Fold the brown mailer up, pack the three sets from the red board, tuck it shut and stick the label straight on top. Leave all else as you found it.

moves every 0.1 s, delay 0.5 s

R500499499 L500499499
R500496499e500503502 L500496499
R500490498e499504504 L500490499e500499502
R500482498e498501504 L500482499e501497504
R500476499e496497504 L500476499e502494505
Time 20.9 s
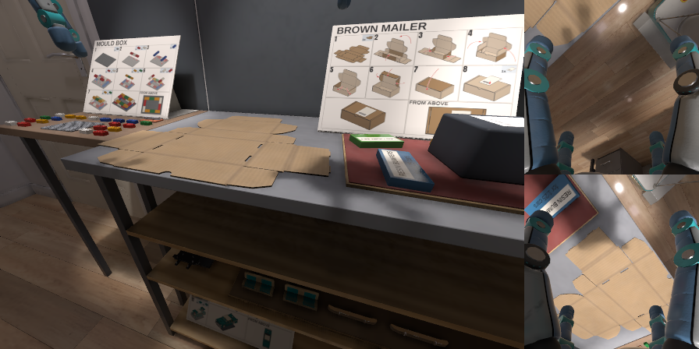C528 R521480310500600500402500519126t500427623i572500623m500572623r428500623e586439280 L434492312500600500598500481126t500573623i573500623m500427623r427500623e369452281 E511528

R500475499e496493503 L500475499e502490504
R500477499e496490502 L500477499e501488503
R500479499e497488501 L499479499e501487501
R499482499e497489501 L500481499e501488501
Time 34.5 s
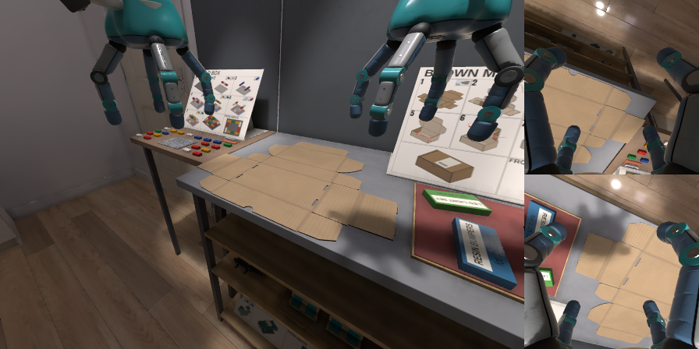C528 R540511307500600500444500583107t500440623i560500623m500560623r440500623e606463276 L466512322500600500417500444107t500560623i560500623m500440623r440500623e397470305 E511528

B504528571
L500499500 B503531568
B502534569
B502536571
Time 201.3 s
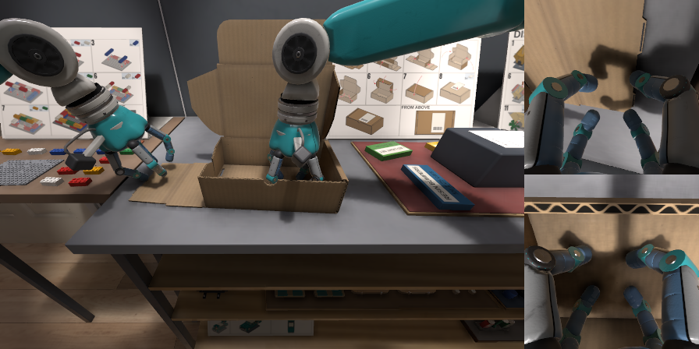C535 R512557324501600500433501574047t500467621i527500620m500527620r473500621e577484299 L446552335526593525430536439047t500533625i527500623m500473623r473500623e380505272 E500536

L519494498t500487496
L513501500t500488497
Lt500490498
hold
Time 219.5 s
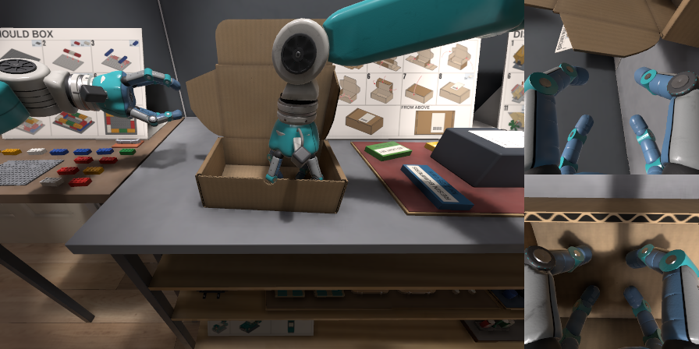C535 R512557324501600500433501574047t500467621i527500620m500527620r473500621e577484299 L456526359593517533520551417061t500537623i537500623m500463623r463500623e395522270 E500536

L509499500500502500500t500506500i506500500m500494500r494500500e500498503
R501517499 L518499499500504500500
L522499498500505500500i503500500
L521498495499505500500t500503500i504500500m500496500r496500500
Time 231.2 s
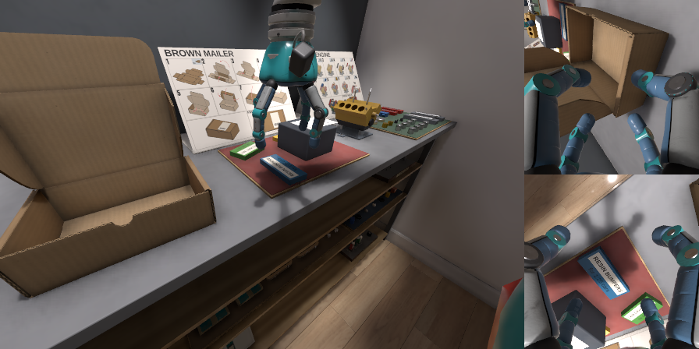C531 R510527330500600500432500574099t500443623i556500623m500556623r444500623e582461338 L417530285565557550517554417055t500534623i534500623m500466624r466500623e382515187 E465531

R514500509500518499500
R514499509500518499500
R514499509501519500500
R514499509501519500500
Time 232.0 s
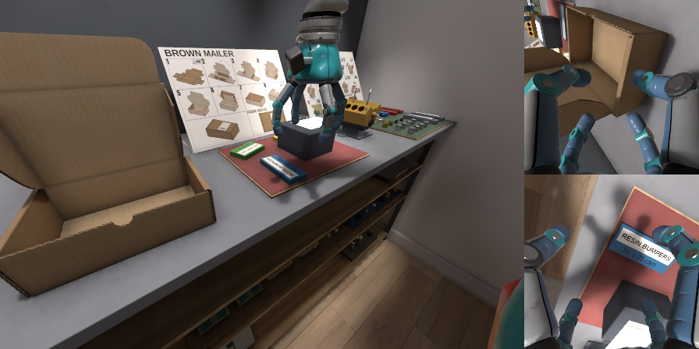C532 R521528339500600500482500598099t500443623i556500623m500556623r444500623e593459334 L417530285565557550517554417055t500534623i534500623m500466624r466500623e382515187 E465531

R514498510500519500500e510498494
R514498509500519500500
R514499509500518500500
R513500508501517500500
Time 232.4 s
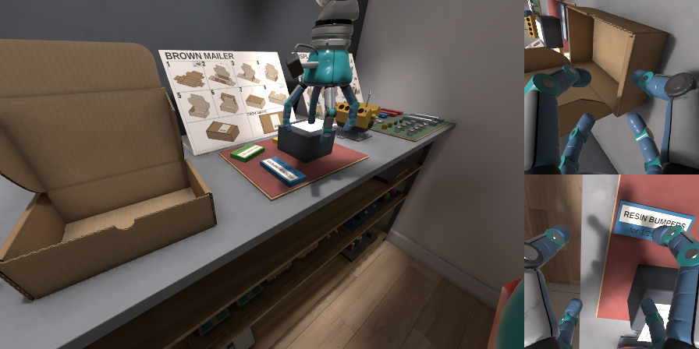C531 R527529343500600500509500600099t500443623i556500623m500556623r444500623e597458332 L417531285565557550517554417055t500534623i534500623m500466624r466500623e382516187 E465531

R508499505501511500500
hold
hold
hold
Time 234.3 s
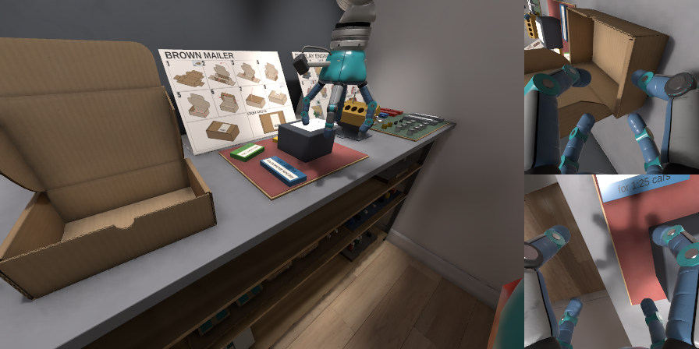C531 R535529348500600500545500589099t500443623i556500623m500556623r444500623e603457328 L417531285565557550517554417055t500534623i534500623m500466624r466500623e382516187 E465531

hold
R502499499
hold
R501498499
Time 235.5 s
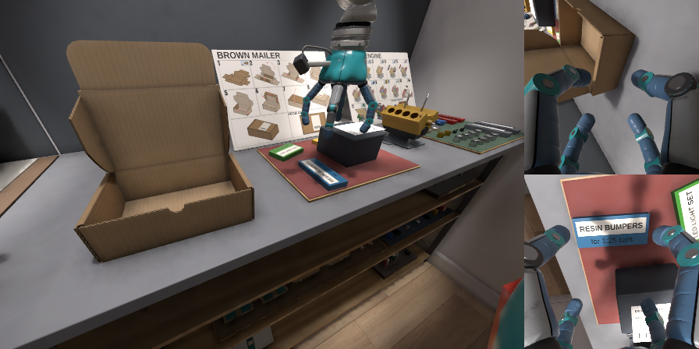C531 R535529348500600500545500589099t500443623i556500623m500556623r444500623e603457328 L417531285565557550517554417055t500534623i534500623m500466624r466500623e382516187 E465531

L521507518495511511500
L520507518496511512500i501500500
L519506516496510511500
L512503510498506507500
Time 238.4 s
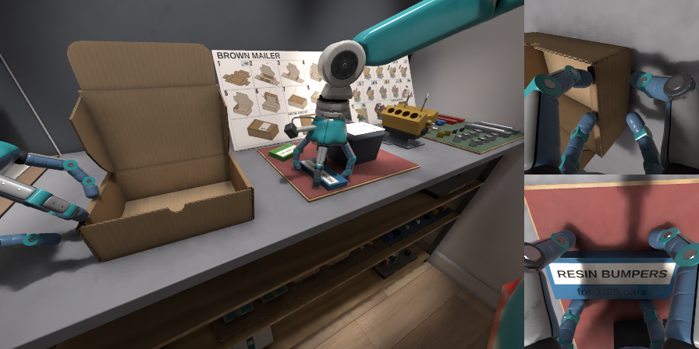C531 R532556347500600500539500592088t500449623i551500623m500551623r451500623e597471333 L436544299554581522473542413051t500532623i533500623m500468623r468500623e389511218 E465531

Rt500504500i495500500m500495500r505500500
Rt500505500i495500500m500495500r505500500
Rt500505500i500500499m500500499r501500500 Li496500500
Ri494500499m500494499r506500499
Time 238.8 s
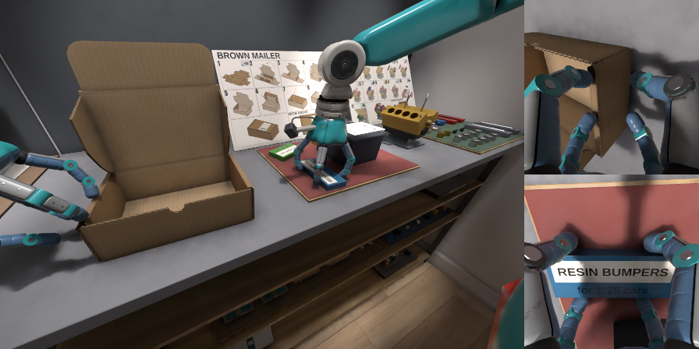C531 R533556347500600500539500592080t500452623i546500623m500546623r456500623e597471333 L436544299554581522473542413051t500532623i533500623m500468623r468500623e389511218 E465531

Rt500510499i483500497m500483497r517500497
Rt500517497i474500494m500473494r526500493 Li495500500
Rt500518496i473500493m500473493r526500492
Rm500475493 Lm500500499
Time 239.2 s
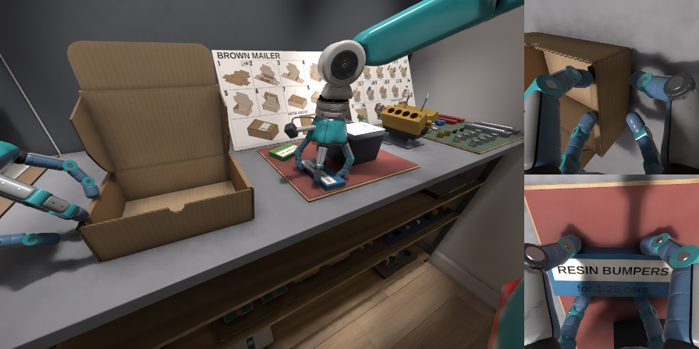C531 R533556347500600500539500592074t500455623i544500623m500543623r459500623e597471333 L436544299554581522473542413051t500532623i533500624m500468624r468500623e389511218 E465531

hold
Rm500475493 Li495500499
hold
hold
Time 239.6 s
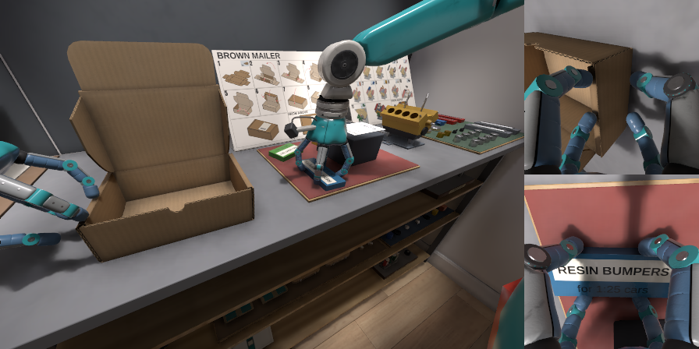C531 R533556347500600500539500592070t500457623i541500623m500540623r461500623e597471333 L436544299554581522473542413051t500532623i533500624m500468624r468500623e389511218 E465531

R500487500 L500506499m500500501
R500474500 Li494500500
R500461500e507479495
R500453499e507475494
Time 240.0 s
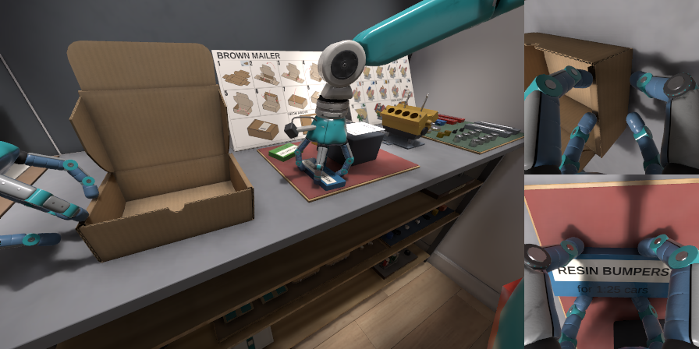C531 R533556347500600500539500592069t500457623i541500623m500540623r461500623e597471333 L436544299554581522473542413051t500532623i533500623m500468623r468500623e389511218 E465531

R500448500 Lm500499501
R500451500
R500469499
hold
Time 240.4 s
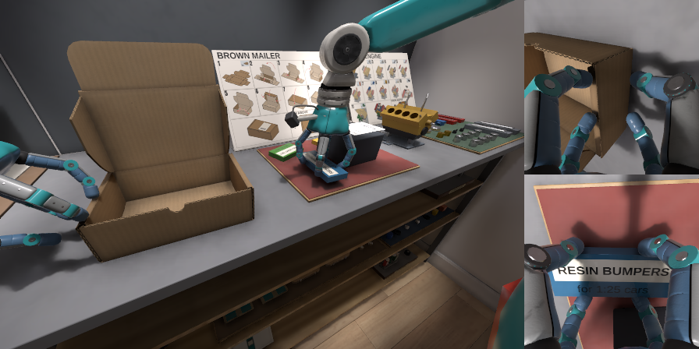C531 R532546347500600500539500592069t500457623i541500623m500540623r461500623e598465332 L436544299554581522473542413051t500532623i533500623m500468623r468500623e389511218 E465531

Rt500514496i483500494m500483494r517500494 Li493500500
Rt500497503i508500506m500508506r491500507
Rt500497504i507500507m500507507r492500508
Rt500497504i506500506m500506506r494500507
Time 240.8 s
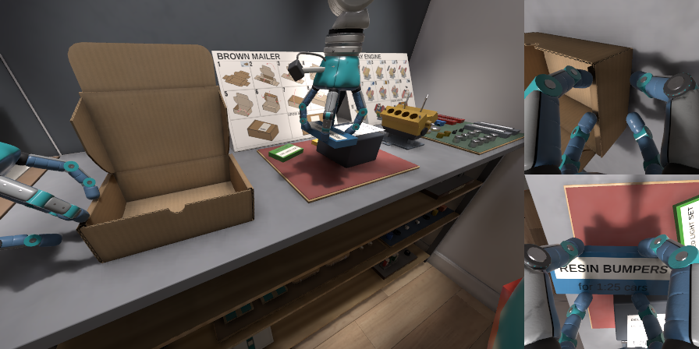C531 R533528347500600500539500592042t500469621i525500619m500524619r477500619e601458329 L436544299554581522473542413051t500532623i533500623m500468623r468500623e389511218 E465531

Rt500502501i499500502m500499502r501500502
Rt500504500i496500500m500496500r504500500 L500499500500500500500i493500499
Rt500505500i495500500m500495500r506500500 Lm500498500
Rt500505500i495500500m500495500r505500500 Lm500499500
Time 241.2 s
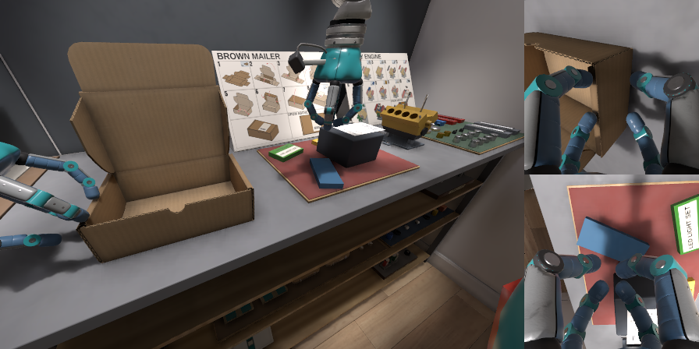C531 R533528347500600500539500592034t500473622i520500621m500520621r480500621e601458329 L436544299554581522473542413051t500532623i533500623m500468623r468500623e389511218 E465531

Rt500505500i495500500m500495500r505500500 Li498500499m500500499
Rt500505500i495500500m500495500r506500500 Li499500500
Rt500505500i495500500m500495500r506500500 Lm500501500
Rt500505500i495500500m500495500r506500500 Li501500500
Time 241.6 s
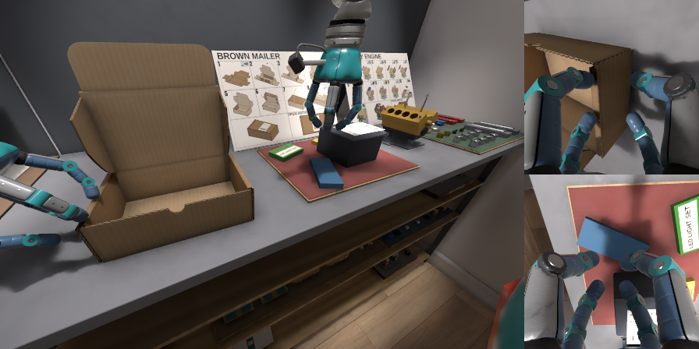C532 R533528347500600500539500592028t500477623i518500623m500519623r482500623e601458329 L436544299555581522473542413051t500532623i529500623m500467624r468500623e390511217 E465531

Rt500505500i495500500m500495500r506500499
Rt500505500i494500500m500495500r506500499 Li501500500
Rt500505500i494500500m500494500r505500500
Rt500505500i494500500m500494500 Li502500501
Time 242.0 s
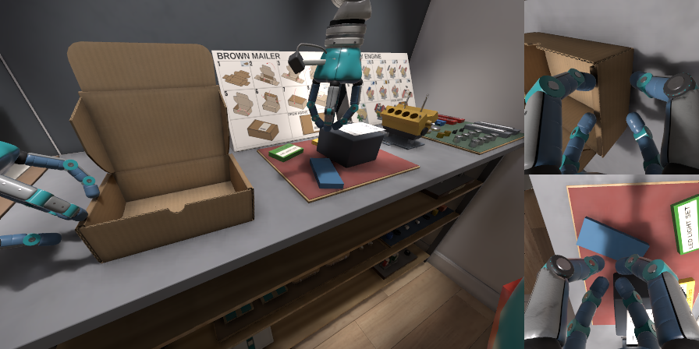C531 R533528347500600500539500592016t500483623i513500623m500513623r489500624e601458329 L436544299555581522473542413051t500532623i529500623m500468623r468500623e390511218 E465531

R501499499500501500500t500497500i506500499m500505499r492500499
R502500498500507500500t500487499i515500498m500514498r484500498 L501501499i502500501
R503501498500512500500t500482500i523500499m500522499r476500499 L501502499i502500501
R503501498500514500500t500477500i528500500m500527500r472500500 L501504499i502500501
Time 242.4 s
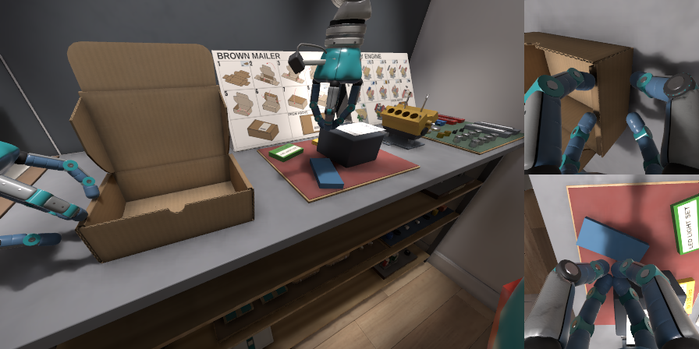C531 R533528347500600500539500592006t500489623i508500624m500509624r494500624e601458329 L436544299555581522473542413051t500532623i530500623m500468623r468500623e390511217 E465531

R503501497500515500500t500473500i529500500m500528500r471500500 Li502500501
R503502497500515500500t500472500i529500500m500529500r471500500 L501504499i502500501
R503502498500515501500m500521499
R503501498500515501500i512500499
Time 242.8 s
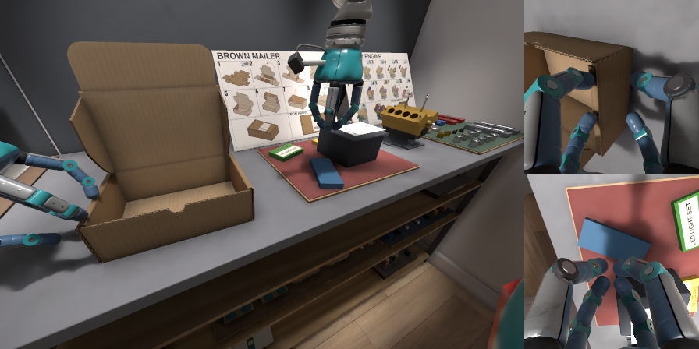C531 R533529346500600500547500588027t500479623i519500623m500519623r481500623e602458329 L436544299555581522473542413051t500532623i531500623m500468623r468500623e390511217 E465531

R503501498500513500500
R502500498500507500500 L501504498i502500501
Ri501500500
hold
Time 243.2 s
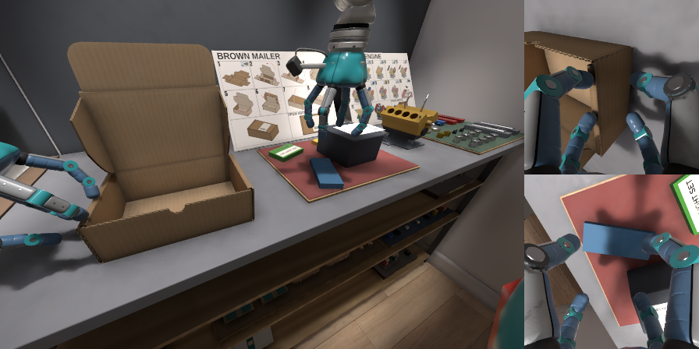C531 R534530346500600500564500577086t500449624i549500624m500549624r451500624e602458328 L436544300555580522473542413051t500532623i532500623m500468623r468500623e390511218 E465531

hold
hold
R501517500
R501535500501498499500
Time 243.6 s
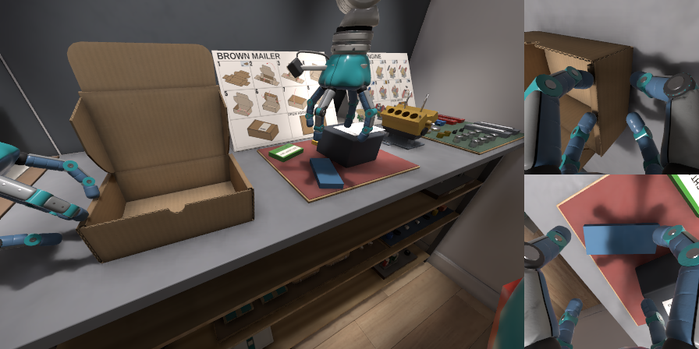C531 R535530345500600500574500567099t500444624i556500623m500557623r444500623e603458328 L436544300555580523474543413051t500532623i532500623m500468623r468500623e390511217 E465531

R501542500 Lm500500499
R500538500
R500533500
R501527500
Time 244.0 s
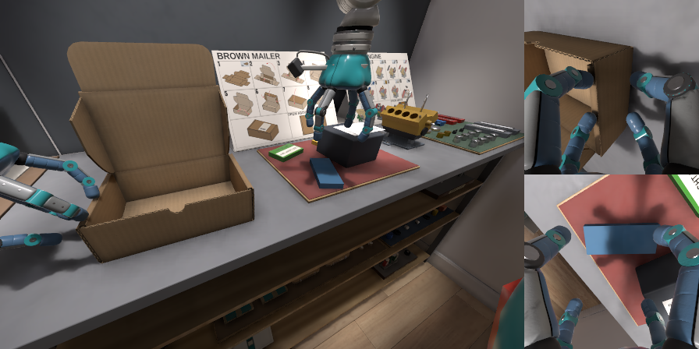C531 R535533345500600500574500567099t500444624i557500623m500557623r444500623e603459328 L436545300555580523474543413051t500532623i532500623m500468623r468500623e390511217 E465531

R501520500e495508504
R501514499 Li501500502m500501501
R500506500
hold
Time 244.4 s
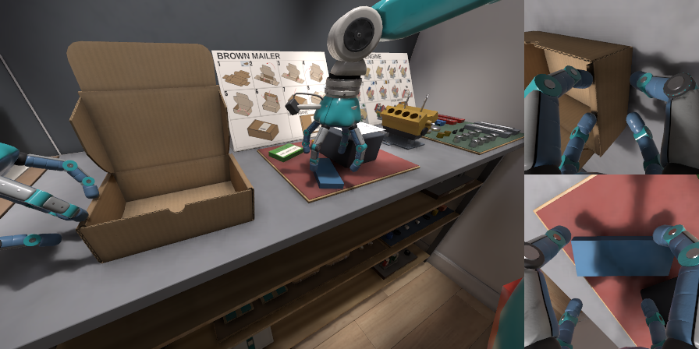C531 R535550345500600500573500568099t500444624i557500623m500557623r444500623e600467331 L436545299555580523474542413051t500532623i533500623m500468623r468500623e390511217 E465531

R500499500
Li501500501
Rt500504500i496500500m500495500r504500500 Li500500501
Rt500505500i495500500
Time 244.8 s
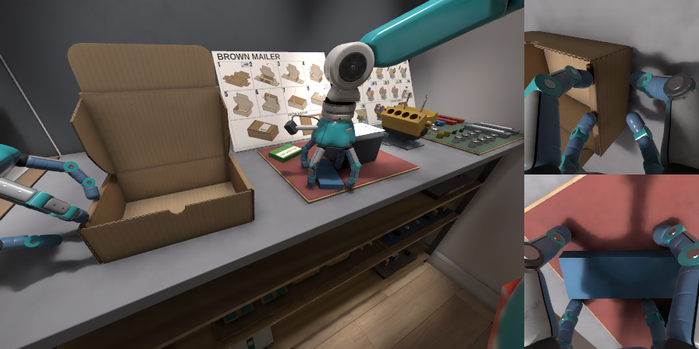C531 R535557345500600500573500568099t500444624i557500623m500557623r444500623e599470332 L436545299555580523474542413051t500532623i533500623m500468623r468500623e390511217 E465531

Ri495500500m500495500r505500500
Ri495500500m500495500r505500500
Ri495500500m500495500r505500500
Rt500502500i495500500m500495500r505500500
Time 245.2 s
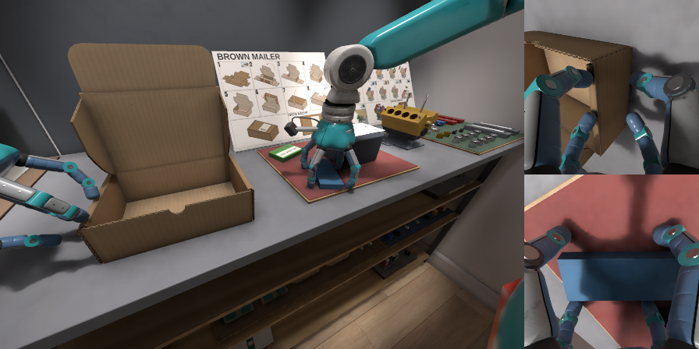C531 R535557345500600500573500568098t500445624i556500623m500556623r444500623e599470332 L436545299555580523474542413051t500532623i533500623m500468623r468500623e390511217 E465531

Rt500503500i495500500m500495500r505500500
Rt500504500i495500500m500495500r505500500 Lm500500499
Ri495500500m500495500r505500500
Rt500503500i495500500m500495500r505500500
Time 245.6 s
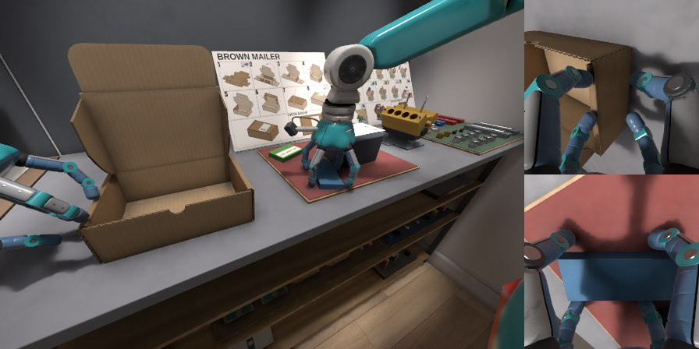C531 R535557345500600500573500568087t500448623i550500623m500549623r450500623e599470332 L436545299555580523474542413051t500532623i533500623m500468623r468500623e390511217 E465531

Rt500504500i495500500m500495500r505500500 L502504499
Rt500504500i501500500m500501500r505500500 Li499500500
Rt500505500i501500500m500501500r505500500 Lm500500501
Rt500503499i494500499m500494499r505500499
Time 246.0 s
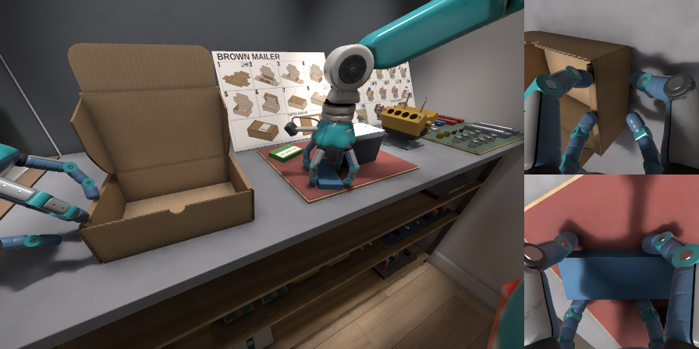C531 R535557345500600500573500568078t500452623i544500623m500544623r455500623e599470332 L436545299555580522474542413051t500532623i533500623m500468623r468500623e390511217 E465531

Rt500510498i481500497m500481497r516500497 Li499500501
Rt500517496i472500493m500472493r526500493
Rt500519496i471500492m500471492r528500492
hold
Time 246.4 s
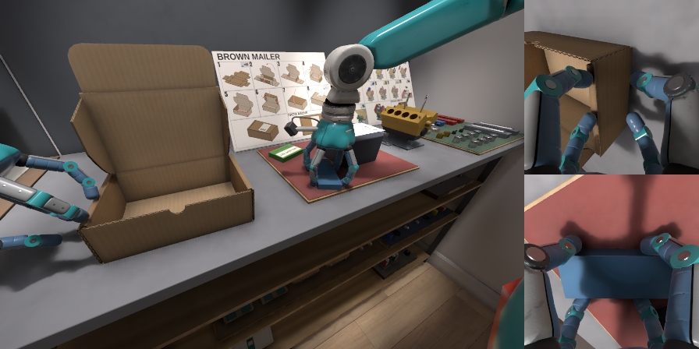C531 R535557345500600500573500568074t500456624i544500623m500544623r458500623e599470332 L436545299555580522474542413051t500532623i533500623m500468623r468500623e390511217 E465531

Rr526500492
hold
hold
hold
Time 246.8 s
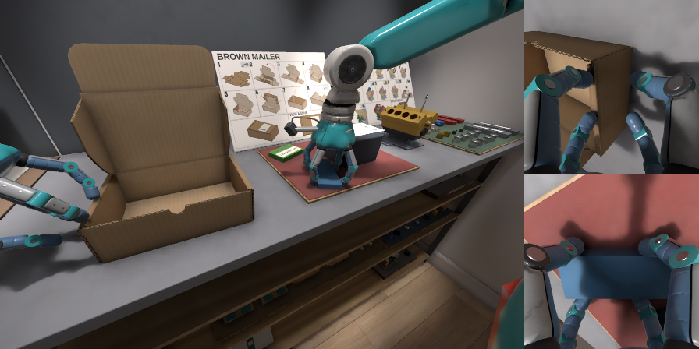C531 R535557345500600500573500568069t500458623i541500623m500540623r461500623e599470332 L436545300555580523474542413051t500532623i533500623m500468623r468500623e390511217 E465531

R500488500
R500474500 Li498500501
R500461499
R500452499
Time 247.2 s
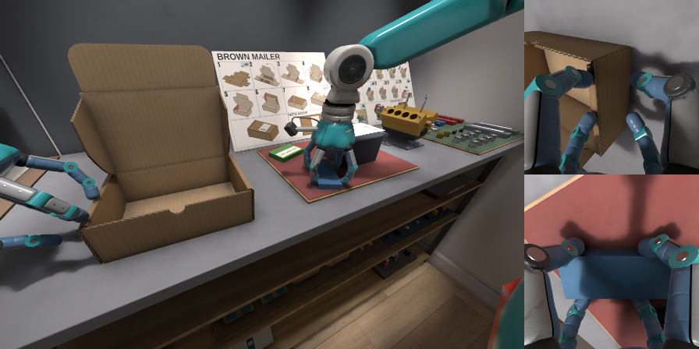C531 R535557345500600500573500568069t500458623i541500623m500540623r461500623e599470332 L436545299555580523474542413051t500532623i533500623m500468623r468500623e390511217 E465531

R500448500
R500451500499500500500
R500469499
R500488499
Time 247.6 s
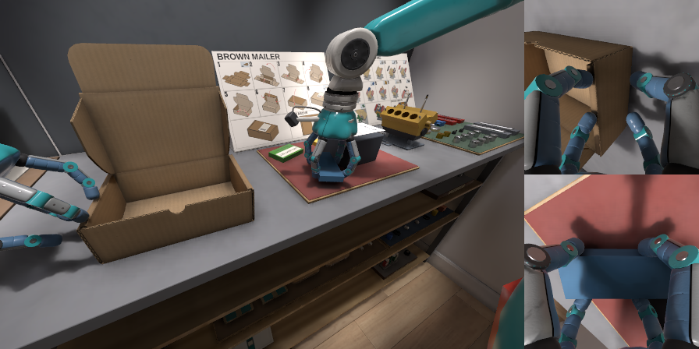C531 R535548345500600501573499568069t500458623i541500623m500540623r461500623e601466331 L436545299555580523474542413051t500532623i532500623m500468623r468500623e390511217 E465531

hold
hold
Ri472501492m501473492r526501492
Ri472501492m501473492r526501492
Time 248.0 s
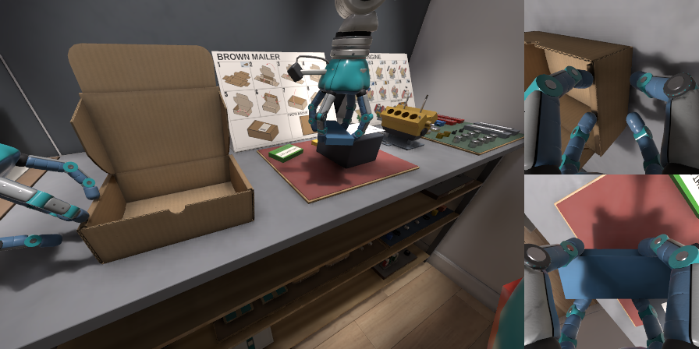C531 R535530345500600500573500568069t500458623i541500623m500540623r461500623e604458328 L436545300555580522474542413051t500532623i532500623m500468623r468500623e390511217 E465531

R500500501i472501492m501473492r526501492
Ri472501492m501473492r526501492
Ri472501492m501473492r526501492
Ri472501492m502473492r526501492
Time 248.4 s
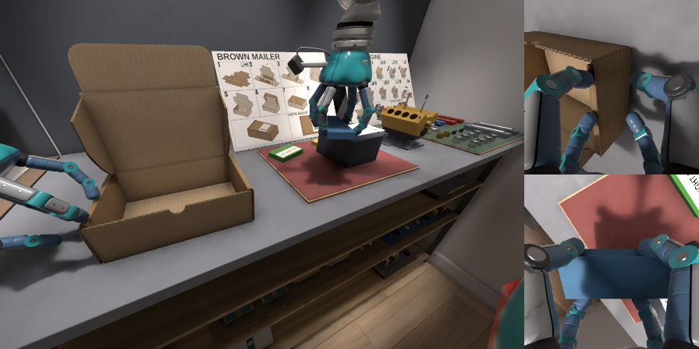C531 R535529345500600500573500568069t500458623i541500623m500540623r461500623e604458328 L436545299555580522474542413051t500532623i532500623m500468623r468500623e390511217 E465531

Ri472501492m502473492r526501492
Ri472501492m502473492r526501492
R499499498500496500500i472501492m502473492r526501492 Li498500500
R496499495500489500500i472501492m502473492r526501492
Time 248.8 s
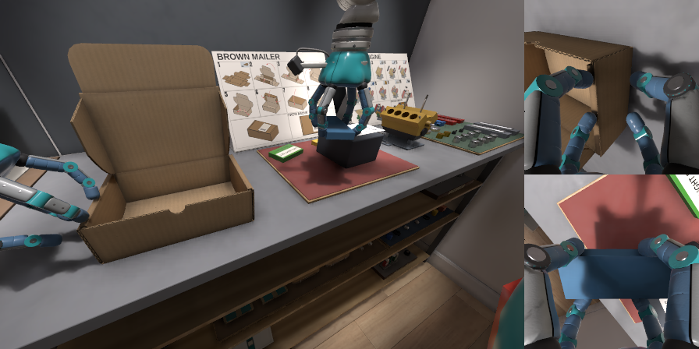C531 R535529345500600500573500568069t500458623i541500623m500540623r461500623e603458328 L436545299555580522474542413051t500532623i532500623m500468623r468500623e390511217 E465531

R495499493500484500500i472501492m502473492r526501492
R494499492500482500500i472501492m502473492r526501492
R494499492500481500500i472501492m502473492r526501492
R494499492500481500500i472501492m502473492r526501492
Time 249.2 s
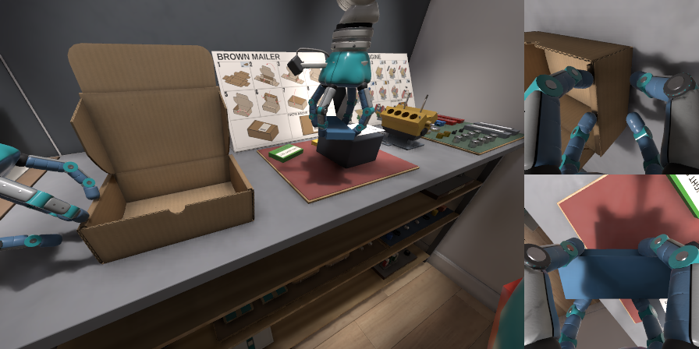C531 R535530345500600500573500569069t500458623i541500623m500540623r461500623e603458328 L436545299555580522474542413051t500532623i532500623m500468623r468500623e390511217 E465531

R494499492500482500500i472501492m502473492r526501492e497498502
R495500492500482500500i472501492m502473492r526501492
R494499492500482500500i472501492m502473492r526502492
R494499492500482500500i472502492m502473492r526502492
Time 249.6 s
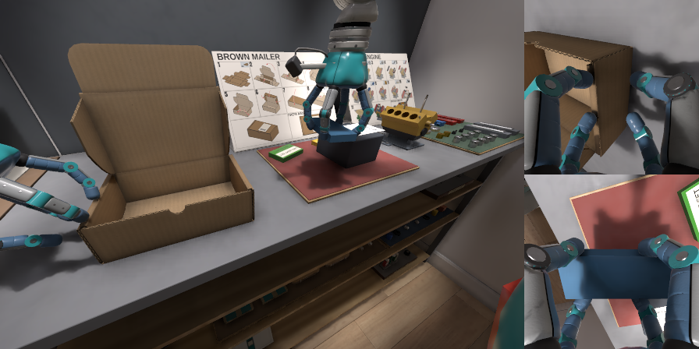C531 R532530342500600500551500586069t500458623i541500623m500540623r461500623e602459329 L436545299555580523474542413051t500532623i532500623m500468623r468500623e390511217 E465531

R494499492500482500500i472502492m502473492r526502492
R495500492499482500500i472502492m502473492r526502492 Li497500501
R495500492499482500500i472502492m502473492r526502492
R494499492500481500500i472502492m502473492r526502492
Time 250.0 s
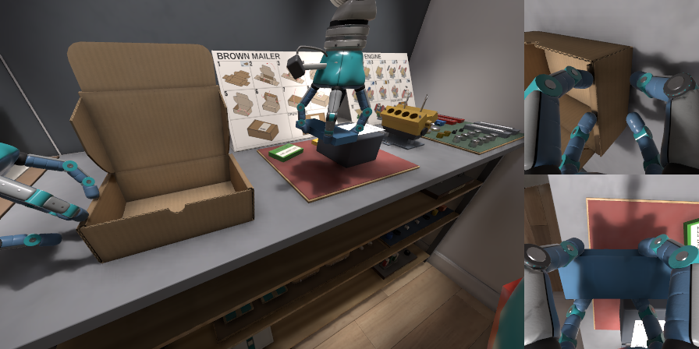C531 R530529338500600500526500597069t500458623i541500623m500540623r461500623e600458330 L436545299555580523474542413051t500532623i532500623m500468623r468500623e390511217 E465531

R494499492500481500500i472502492m503473492r526502492 Lm500500499
R494499492500482500500i472502492m503473492r526502492
R494499492500482500500i472502492m503473492r526502492
R493499492500482500500i472502492m503473492r526502492 Lm500500501
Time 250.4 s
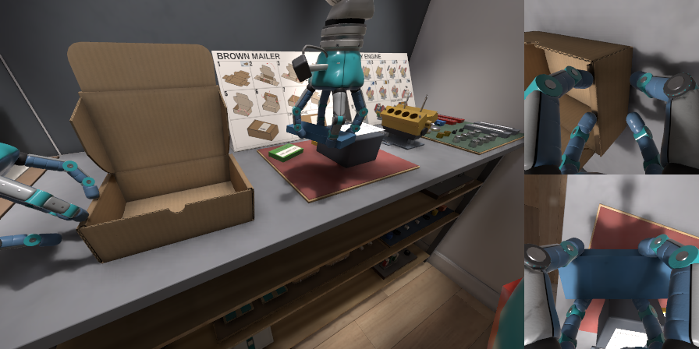C531 R528530335500600500503500600069t500458623i541500623m500540623r461500623e599459331 L436545299555580523474542413051t500532623i532500623m500468623r468500623e390511217 E465531

R493499492500482500500i472502492m503473492r526502492 Lm500500501
R493499492500482500500i472502492m503473492r526502492
R492500491500482500500i472502492m503473492r526502492e491498504
R491500491500482500500i472502492m503473492r526502492e489499505
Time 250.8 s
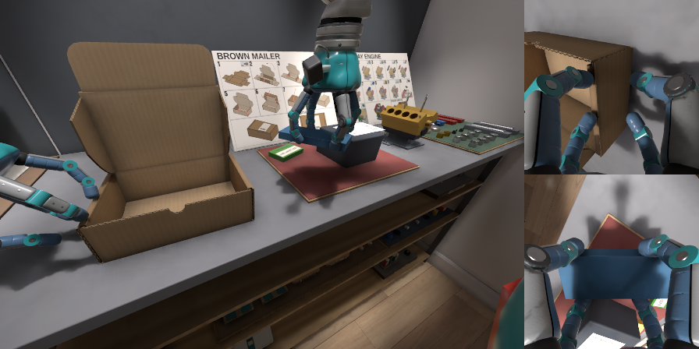C531 R525530332500600500472500596069t500458623i541500623m500540623r461500623e596460333 L436544299555580522474542413051t500532623i532500623m500468622r468500623e390511217 E465531

R491499491500482500500i472502492m503473492r526502492
R490499491499482500500i472502492m503473492r526502492
R488500490500482500500i472502492m503473492r526502492 Li497500500
R486500491500482500500i472502492m503473492r526502492 Li498500500
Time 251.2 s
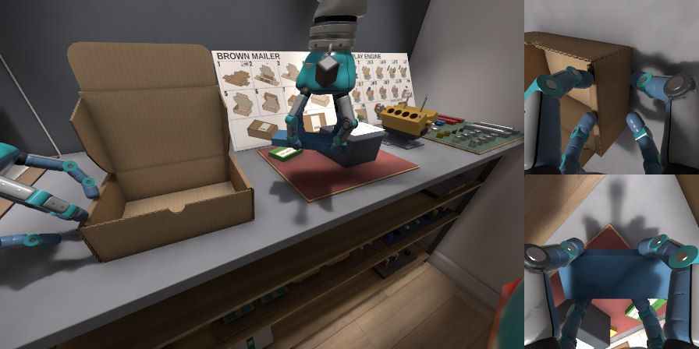C531 R522530328500600500447500585069t500458623i541500623m500540623r461500623e592460334 L436544299555580522474542413051t500532623i532500623m500468623r468500623e389511218 E465531

R483500490500481500500i472502492m503473492r526502492
R480499488500482500500i472502492m503473492r526502492
R472500487500484500500i472502492m503473492r526502492
R462501487500488500500i472502492m503473492r526502492
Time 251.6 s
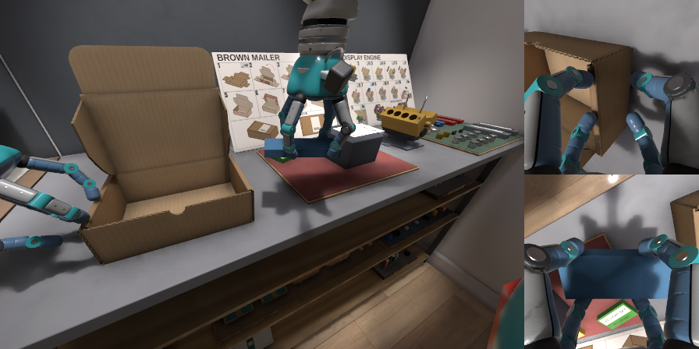C531 R517531324500600500426500567069t500458623i541500623m500540623r461500623e587463337 L436545299555580522474542413051t500532623i532500623m500468623r468500623e390511217 E465531

R454501487500493500500i472502492m503473492r526502492
R450500487500497500500i472502492m503473492r526502492e445507503
R449501489i472502492m503472492r526502492e445505499
R449502492500500501500i472502491m503472491r526502492e448506495
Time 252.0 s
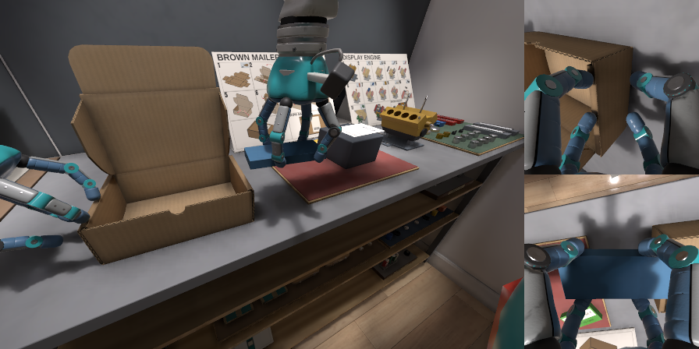C531 R510531320500600500412500548069t500458623i541500623m500540623r461500623e580465339 L436545299555580522474542413051t500532623i532500623m500468623r468500623e390511217 E465531

R452506500i472502491m504472491r526502492
R455510513i472502492m504472491r526502492
R466520517i473502492m504473492r526502492
R482528511i473502492m504473492r526502492
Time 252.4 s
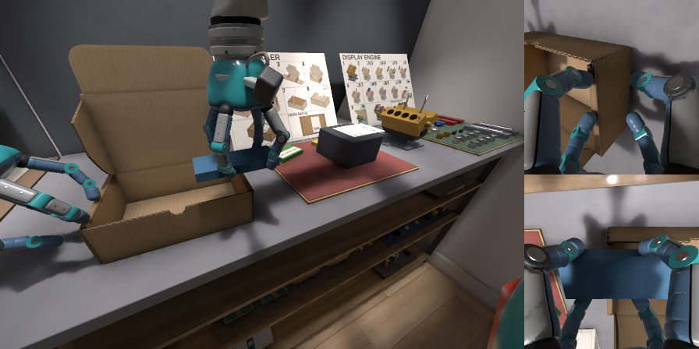C531 R487531314501600500408500539068t500458623i541500623m500540623r461500623e554468341 L436545299555580523474543413051t500532623i532500623m500468623r468500623e390511217 E465531

R495533505i473502492m504472491r526502492
R500534502i472502492m504472491r526502492 Lm500500499
R501532501t500517497i472503492m504472491r526503492
R501528500i473503492m504473492r526503492
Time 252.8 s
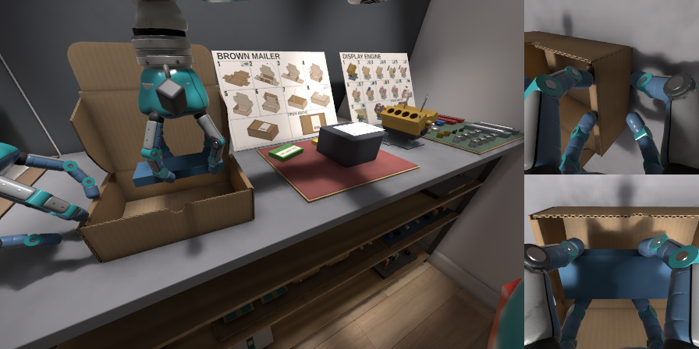C531 R468537317500600500408500539068t500458623i541500623m500540623r461500623e537473338 L436544299555580523474542413051t500532623i532500623m500468623r468500623e390511217 E465531

R501521500i473503492m504473492r526503492 Lm500500501
R500514499i473503492m504472491r526503492e497506498 Lm500500501
R500508500i472503492m504472491r526503492
R500503500i472503492m504473491r525503492
